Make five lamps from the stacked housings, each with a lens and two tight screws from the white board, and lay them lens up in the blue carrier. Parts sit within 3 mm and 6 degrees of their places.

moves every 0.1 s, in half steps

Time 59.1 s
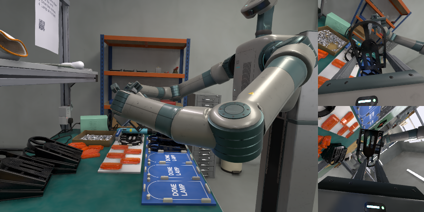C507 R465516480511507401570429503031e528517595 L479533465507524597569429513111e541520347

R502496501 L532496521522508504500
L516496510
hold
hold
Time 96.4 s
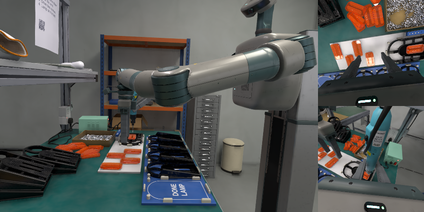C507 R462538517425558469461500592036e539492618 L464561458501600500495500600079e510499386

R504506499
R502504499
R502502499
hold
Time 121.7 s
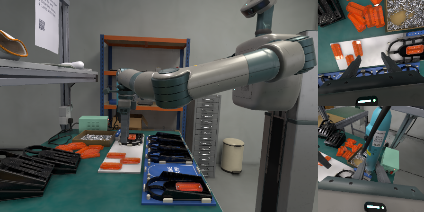C507 R444535518425558468461500592036e534488614 L464561458500600500494500600079e510500386

R499504498 L502498499
R499508498
R501508498
R502506499
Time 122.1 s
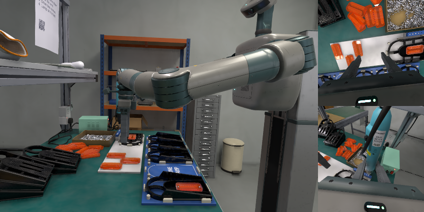C507 R443537518425558468461500592036e534489614 L464561458500600500494500600079e510500386

hold
R502488499
R505474495
R519470484
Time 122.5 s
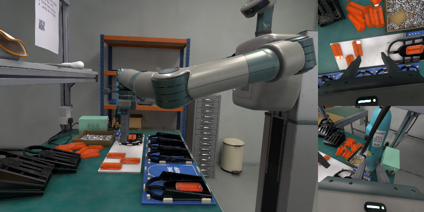C507 R443537518425559468461500592036e534489614 L464561458500600500494500600079e510500386

R535474470
R557488449
R572498434
R576506432
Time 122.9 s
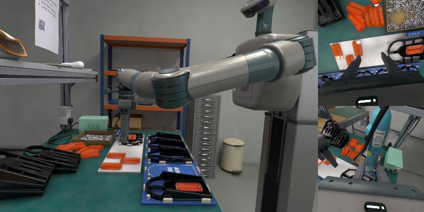C507 R451535511425558469461500592036e531490611 L464561458500600500494500600079e510500386

R571508438
R560510448
R547508457
R531506471
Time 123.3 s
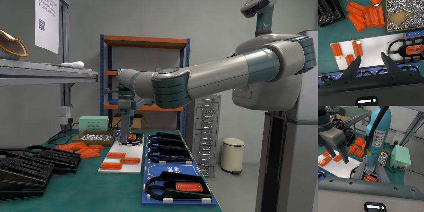C507 R461537502425558469462500592036e528495606 L464561458500600500494500600079e510500386

R519504484
R508502494
R505504497
R503504497
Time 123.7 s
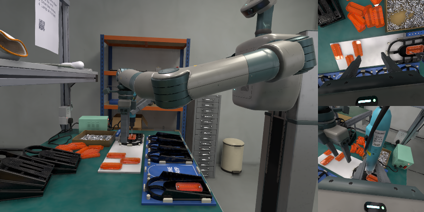C507 R463539500425559469461500592036e527497605 L464561458500600500494500600079e510500386

R505502497
R505500497
hold
hold
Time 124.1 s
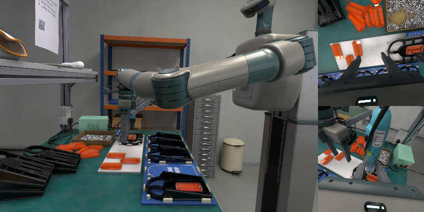C507 R463540500425559469461500592036e527498605 L464561458500600500494500600079e510500386

hold
R502498499
R502504499
R502506499
R503506497
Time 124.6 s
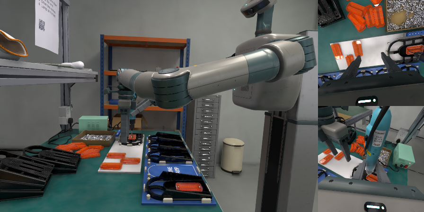C507 R463541500425559469461500592036e528499605 L464561458500600500494500600079e510500386

R504502499
R504500501
hold
R504498501
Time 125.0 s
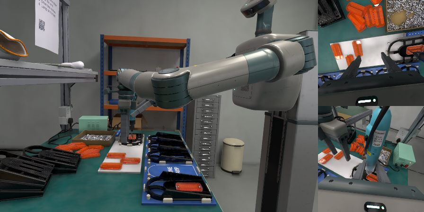C507 R463542501425558468461500592036e528499605 L464561458500600500494500600079e510500386

R504500499
R505504497
R505506497
R503510497
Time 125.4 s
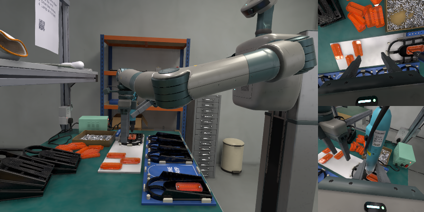C507 R463543501425558468461500592036e528500605 L464561458500600500494500600079e510500386

R502512499
R502512499
R502510499
R502508499
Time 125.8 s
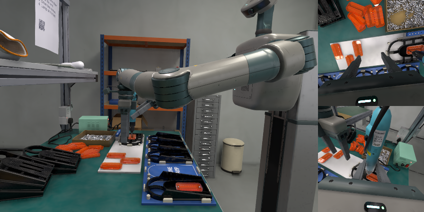C507 R463544501425558468461500592036e529501605 L464561458500600500494500600079e510500386

hold
R502508499
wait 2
R502494499
R499478498e492478500
